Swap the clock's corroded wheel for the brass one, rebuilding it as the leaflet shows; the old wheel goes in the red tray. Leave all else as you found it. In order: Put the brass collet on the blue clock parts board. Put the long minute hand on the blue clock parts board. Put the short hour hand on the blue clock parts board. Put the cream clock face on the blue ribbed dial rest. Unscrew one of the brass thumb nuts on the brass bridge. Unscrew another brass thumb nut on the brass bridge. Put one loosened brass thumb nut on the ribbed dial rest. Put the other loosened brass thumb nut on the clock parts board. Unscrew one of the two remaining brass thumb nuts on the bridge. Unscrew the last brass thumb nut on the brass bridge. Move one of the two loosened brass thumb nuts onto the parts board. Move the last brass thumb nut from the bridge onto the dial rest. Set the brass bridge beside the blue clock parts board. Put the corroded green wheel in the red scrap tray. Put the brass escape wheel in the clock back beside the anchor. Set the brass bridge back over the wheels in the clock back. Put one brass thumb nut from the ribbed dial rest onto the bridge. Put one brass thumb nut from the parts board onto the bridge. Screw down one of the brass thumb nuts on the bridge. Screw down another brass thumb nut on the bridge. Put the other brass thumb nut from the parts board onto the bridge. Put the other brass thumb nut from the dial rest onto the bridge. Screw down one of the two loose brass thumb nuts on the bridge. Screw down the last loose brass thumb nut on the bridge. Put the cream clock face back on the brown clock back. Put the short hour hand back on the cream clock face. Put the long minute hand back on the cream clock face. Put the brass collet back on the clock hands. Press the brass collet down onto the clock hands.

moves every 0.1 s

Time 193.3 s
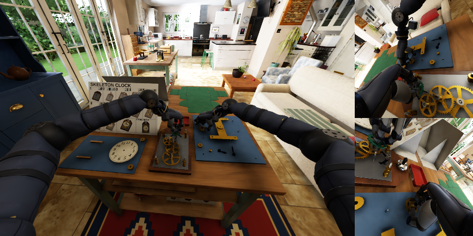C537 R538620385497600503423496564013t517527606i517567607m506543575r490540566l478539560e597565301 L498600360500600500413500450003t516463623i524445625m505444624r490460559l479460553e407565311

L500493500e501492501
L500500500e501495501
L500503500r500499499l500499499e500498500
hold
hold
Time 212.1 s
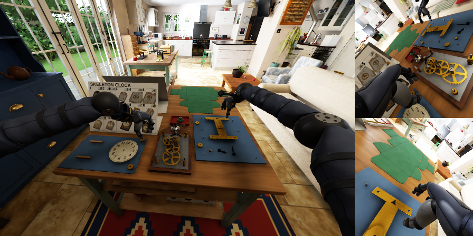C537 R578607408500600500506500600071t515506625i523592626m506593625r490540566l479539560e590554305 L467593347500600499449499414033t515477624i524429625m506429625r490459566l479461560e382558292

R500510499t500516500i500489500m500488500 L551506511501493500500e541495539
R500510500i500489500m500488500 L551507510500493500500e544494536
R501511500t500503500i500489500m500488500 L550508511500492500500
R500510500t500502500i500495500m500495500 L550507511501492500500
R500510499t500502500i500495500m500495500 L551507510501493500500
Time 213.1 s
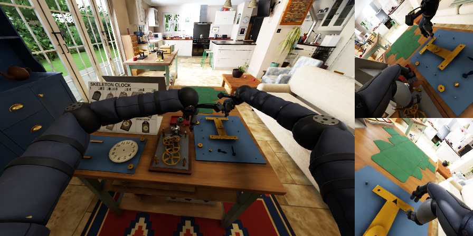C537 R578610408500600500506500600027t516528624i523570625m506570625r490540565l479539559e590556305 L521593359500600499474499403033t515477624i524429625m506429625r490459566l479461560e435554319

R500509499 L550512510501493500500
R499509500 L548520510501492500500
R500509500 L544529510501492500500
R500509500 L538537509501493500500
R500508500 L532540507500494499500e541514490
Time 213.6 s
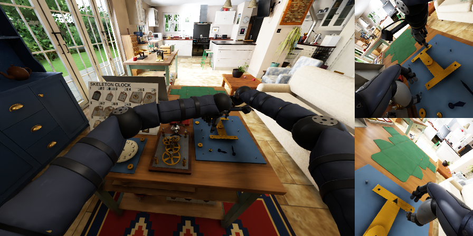C537 R578611408500600500506500600033t515523624i523571626m506571626r490540566l479539560e590556305 L546602364499600500488500401033t515477624i524429625m506429625r490459566l479461560e464558317

R499508500 L524535505501495499500
R499508499 L517528504501496499500
L509520503
R500508500 L503512501500499500500
L500508500
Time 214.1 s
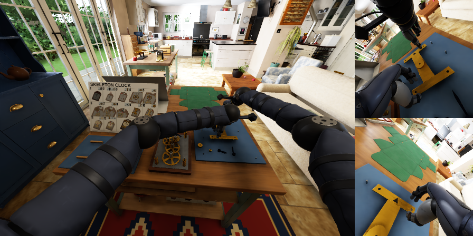C537 R578612408500600500506500600033t515523624i523571626m506571626r490540566l479539560e590557305 L554612366500600500494500400033t515477624i524429625m506429625r490459566l479461560e476563313

hold
hold
hold
R500514500 L499515500
R499521500 L499522500
R499524500 L499523500
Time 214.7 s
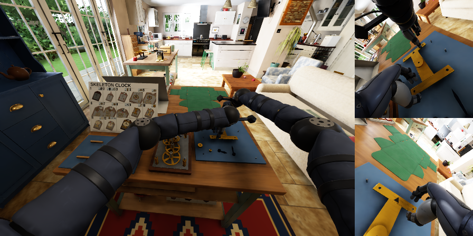C537 R578615408500600500506500600033t515523624i523571626m506571626r490540566l479539560e590558305 L554615366500600500494500400033t515477624i524429625m506429625r490459566l479461560e476564313

R500521501 L500520501501500500500
R500516500 L500517500
R499512499 L500513499
R500509500
L500508500
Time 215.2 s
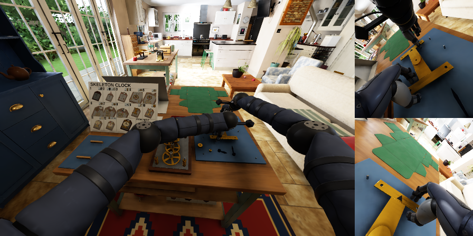C537 R578619408500600500506500600033t515523624i523571626m506571626r490540566l479539560e589561305 L554619366500600500494500400033t515477624i524429625m506429625r490459566l479461560e476567313

hold
hold
Rt500505500i500494500m500495500 Lt500496500i499504500m500504500
Rt500511500i500493500m500489500 Lt500489500i499511500m500511500
Rt500506500i500493500m500494500 Lt501494499i499502499m500502499
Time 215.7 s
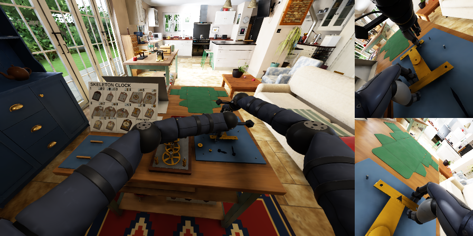C537 R578619408500600500506500600022t515529625i523566626m506565626r490540566l479539560e589561305 L554619366500600501494500400021t515471624i524435626m506435626r490459566l479461560e476567313

Rt500505500i500493500m500499500 Lt500499500i500501500m500501500
Rt501505498i500496499m500496498 Lt501495499i500504499m500503499
Rt502514495i499493497m500492496r500500498l500500498 Lt501486496i499509498m499509498r500500498l500500498
Rt502522492i498489495m500488495r500500497 Lt502478493i499512497m499512496r500500497
Rt502523492i498488496r500500497l501500497 Ll501500497
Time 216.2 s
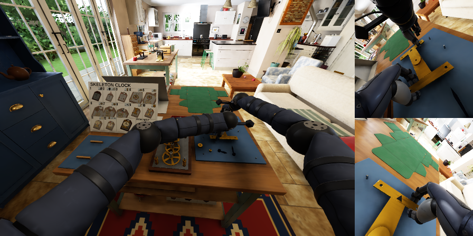C537 R578619408500600500506500600019t515530624i523564625m507564625r490540564l478539558e589561305 L554619366500600500494500400019t515470624i524436625m506436625r490460563l479461558e476567313

Rr500500497 Lt502479493r500500497
Rr500500497l501501498 Li498511497r500500497l501499497
Rr500500497l500500498 Lr500500497
Rr500500497l500500498 Lr500500497l500500498
Ll500500498
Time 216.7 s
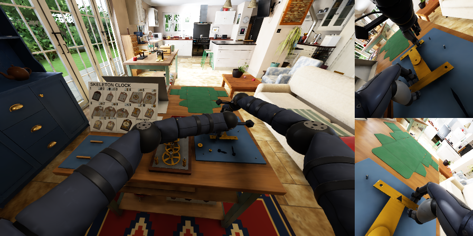C537 R578619408500600500506500600018t515530624i523564625m507564625r490540559l479540554e589561305 L554619366500600501494501400018t515470624i523436625m506436625r490460559l479461554e476567313

Rr500501497l500501498 L499506500r500499497l500500498
R500504499 L499504500
R500501499 L499501500
R499498500r500501499l500501498 L500499499r499499499l500499499
R499497500 L500498499
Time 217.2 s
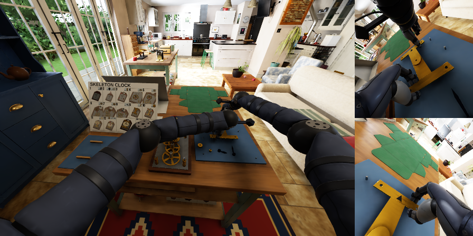C537 R578617408500600500506500600018t515530624i523563625m507564625r490541557l478541551e589560305 L554617366500600500494500400018t515470624i523436625m506436625r490458556l479460552e475566313

R499499499 L500499499
R500502499r499501499
Lr500499499l500499499
hold
hold
R493489496e503486499 L493489496
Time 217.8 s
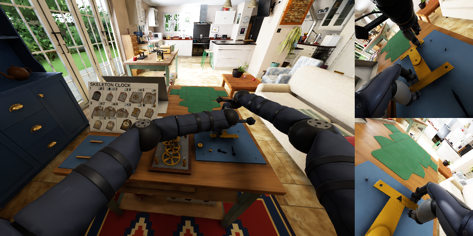C537 R578616408500600500506500600018t515530624i523563626m507564625r490542556l478542551e589559305 L554616366500600500494500400018t515470624i523436625m506436625r490457555l478458551e476565313

R486474492e508476496 L486474492e479480509
R477467486e510469493 L476468487e469476512
R470471481e509472493 L468472482
R463481478e507477493 L461481479
R459492477499501500500e502481495 L458491477499501500500
